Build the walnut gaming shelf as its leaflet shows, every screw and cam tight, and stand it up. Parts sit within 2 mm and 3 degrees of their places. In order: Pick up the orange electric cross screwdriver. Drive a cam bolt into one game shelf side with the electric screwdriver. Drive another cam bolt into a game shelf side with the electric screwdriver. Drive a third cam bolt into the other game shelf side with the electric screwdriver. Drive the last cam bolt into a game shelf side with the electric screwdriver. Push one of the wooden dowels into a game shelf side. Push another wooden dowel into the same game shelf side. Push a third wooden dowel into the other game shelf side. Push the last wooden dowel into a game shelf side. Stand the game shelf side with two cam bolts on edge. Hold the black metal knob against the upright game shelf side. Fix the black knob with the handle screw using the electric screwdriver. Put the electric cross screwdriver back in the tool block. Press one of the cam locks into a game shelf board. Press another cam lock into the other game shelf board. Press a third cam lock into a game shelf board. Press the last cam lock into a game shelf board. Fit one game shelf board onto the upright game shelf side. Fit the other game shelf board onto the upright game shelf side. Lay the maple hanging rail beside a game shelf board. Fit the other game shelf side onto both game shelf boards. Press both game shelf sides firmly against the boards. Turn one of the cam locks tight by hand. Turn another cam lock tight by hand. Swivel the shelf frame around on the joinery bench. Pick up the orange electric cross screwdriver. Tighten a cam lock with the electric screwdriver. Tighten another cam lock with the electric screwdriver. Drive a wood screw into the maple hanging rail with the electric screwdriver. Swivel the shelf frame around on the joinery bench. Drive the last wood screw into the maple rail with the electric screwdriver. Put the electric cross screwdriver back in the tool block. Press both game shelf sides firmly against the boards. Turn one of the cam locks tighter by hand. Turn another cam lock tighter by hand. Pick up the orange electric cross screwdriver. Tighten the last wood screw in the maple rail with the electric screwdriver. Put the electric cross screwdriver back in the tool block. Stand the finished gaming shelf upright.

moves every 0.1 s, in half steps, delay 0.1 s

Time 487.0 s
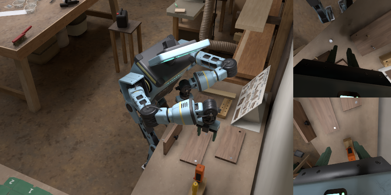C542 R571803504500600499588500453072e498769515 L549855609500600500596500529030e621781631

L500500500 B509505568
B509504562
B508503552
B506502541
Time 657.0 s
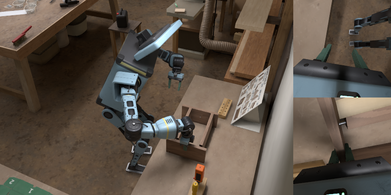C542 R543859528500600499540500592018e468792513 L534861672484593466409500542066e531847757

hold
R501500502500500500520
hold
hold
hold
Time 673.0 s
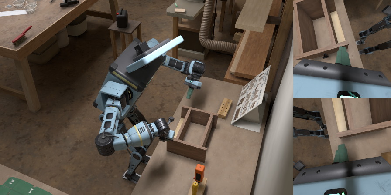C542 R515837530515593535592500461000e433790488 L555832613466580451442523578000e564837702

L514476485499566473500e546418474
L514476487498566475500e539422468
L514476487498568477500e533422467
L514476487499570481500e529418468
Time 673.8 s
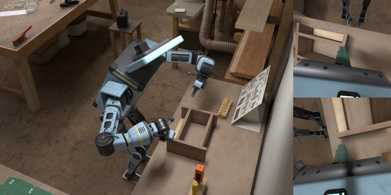C542 R515838530515593535592500461000e433790488 L560822607462591486541531586000e579802688

L502496499499516498500
hold
hold
hold
B500499498
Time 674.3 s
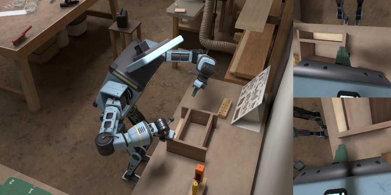C542 R515837530515593535592500461000e433790488 L561822607462592489550530581000e580798686

B501494493
B502486486
B502479478
B502474472
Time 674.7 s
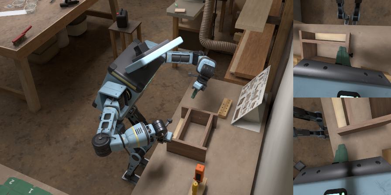C542 R511837525516593534591500458000e429790486 L559822601462592490552531580000e580798680

B503470467
B503468464
B503467463
B503467464
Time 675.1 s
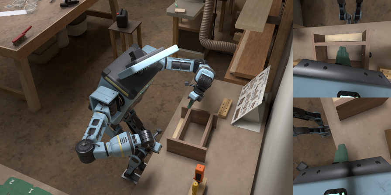C542 R491837505520593532585500448000e405790475 L548822574461592495561530573000e578798649

B503470467
B502474471
B502479477
B502485483
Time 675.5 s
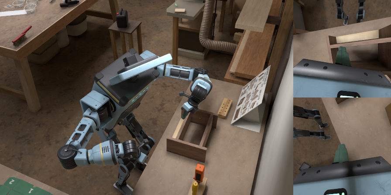C542 R476838492522592531581500441000e390790470 L539822556461592498567530568000e576798631

B501492491
hold
hold
hold
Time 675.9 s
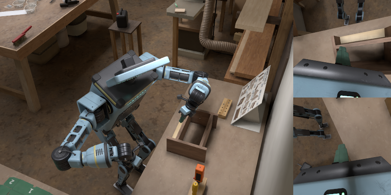C542 R472837489523593530579500439000e383790469 L536822552461592499569530566000e574798623

hold
hold
R505500505495486495520 L506508483500500500540
R511500513488472491500 L513516464500500500540
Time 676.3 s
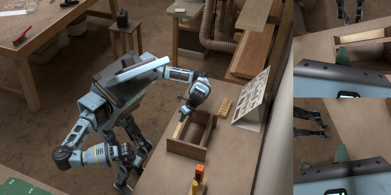C542 R472837489523593530580500440000e383790469 L536822551461592499569530566000e574798623

R518504519479456485500 L519528439500500500540
R525504525474444479500 L526536420500500500540
R526502527475438477500 L527538416500500500540
R526502529474436479500 L525534424500500498539
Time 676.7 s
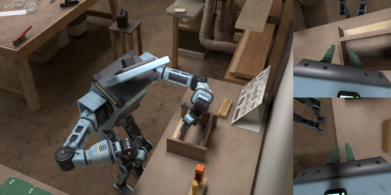C542 R477838493525594524595481474020e386790467 L541828537460592499568530566052e571799613

R524502529472438479500 L517524447
R526502529472436479500e522494493 L510516467
R526502529472438481500 L506506485498500500500
R526502529471438483500 L503502495
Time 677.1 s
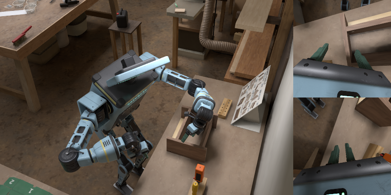C542 R483838500531594517588465532020e394790465 L544833526461592500569530566084e565799602

R526502529469438482500
R526500527469438484500
R526502527468438486500
R526502527467438485500
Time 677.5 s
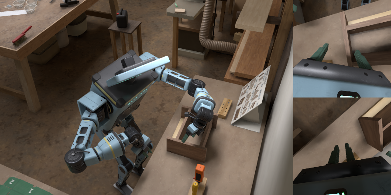C542 R489839507536593511557469576020e402791464 L544833526461592499569530566084e565799602

R526502529467438485500e542494498
R526502529464440487500
R526500527464440489500
R526502529463440491500
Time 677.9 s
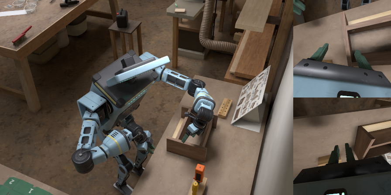C542 R494839512541591505519486597020e408790463 L544833526461592499569530566084e565799602

R526502529463440493500
R526502529463440493500e554488505
R526500527460442494500e551484502
R524500527460442494500e553484509
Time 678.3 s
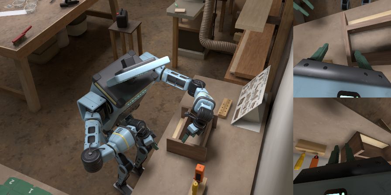C542 R500840518546589499473515595020e420789463 L544833526461592499569530566084e565800602

R526500529458442496500
R526502529457442498500
R526500529457444498500
R526500529457444498500
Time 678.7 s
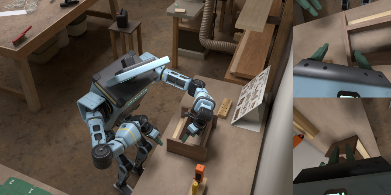C542 R506840525551586491434545560020e435785466 L544833526461592499569530566084e565800602

R525500531457444500500
R526500529454444503500e561466528
R526502529454446503500e560460531
R526502529454446503500
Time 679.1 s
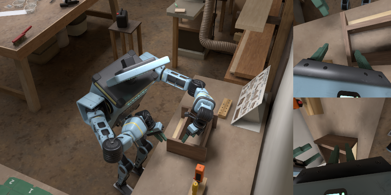C542 R511840531554583486418556516020e445780471 L544833526461592499569530566084e565800602

R524500529453446505500
R524500529453448507500
R523500531453448507500
R525500531451448508500
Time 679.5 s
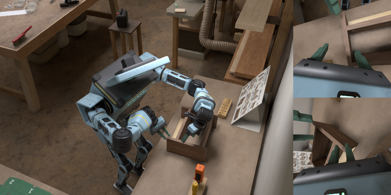C542 R516841537558579480421548463020e458772479 L544833526461592499569530566084e565800602

R525500531449450508500
R525500531451450508500
R524502529452452509500e539458559
R522502526455456507500
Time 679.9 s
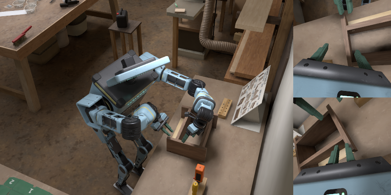C542 R522841544562574474442521422020e469764491 L544833526461592499569530566084e565800602

R516500520466466506500
R509500513481478503500
R505498505491490502500
hold
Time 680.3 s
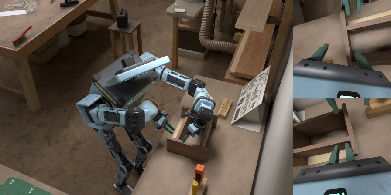C542 R525841547565571473461500408020e474758500 L544833526461592499569530566084e565799602

hold
hold
L500512500
L498528500
L498548500500502500500
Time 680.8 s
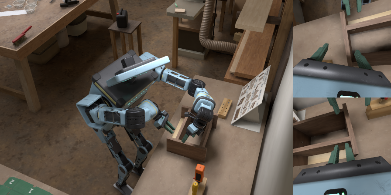C542 R525840547565571473461500408020e474758501 L544835526461592499569530566084e565801602

L500562500
L500566500e499528506
L498560500e499522506
R500500500 L498542500500502500500
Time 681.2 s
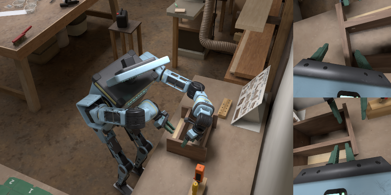C542 R525841547565571473461500408020e474758501 L544848526461592500569530565084e565807603

L500526500
L500512500
hold
hold
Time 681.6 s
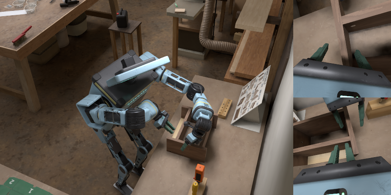C542 R525841547565571473461500408020e474758501 L543853526461592500570530565084e564809603

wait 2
R500512498 L488498507501500504500
R503526497 L471496516503502511500
R505542495 L457496524508504516500
R508552494500500498500 L448494528509504521500
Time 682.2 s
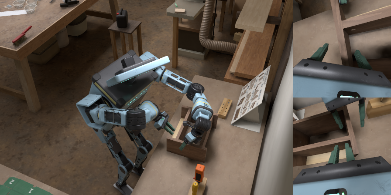C542 R525843547565571473461500408020e475760501 L540853528457590501569532565084e565810604

R508552494 L452496525507502514500
R507544496 L465498518
R507534498 L477498511500500502500
R507526498 L484500506
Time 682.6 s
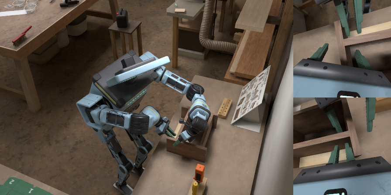C542 R527855546565571473461500408020e480770501 L530851533449586506567535565084e565814607

R505518497
R504510499
hold
hold
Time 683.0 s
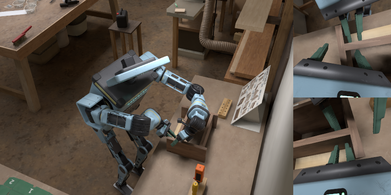C542 R528858545565570473461500408020e480772501 L529852534448585506567536565084e565814607

hold
R502500499 L498500501
R505500497 L493500502
R509500496 L491498504
R514500493 L486498505
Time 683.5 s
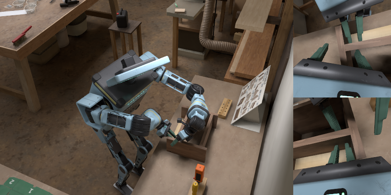C542 R529859545565571473461500408020e480772501 L528851534448585506567536565084e565814607

R519498490 L482498508
R526496488 L475496510
R530494487 L470496511
R535494484 L466496514
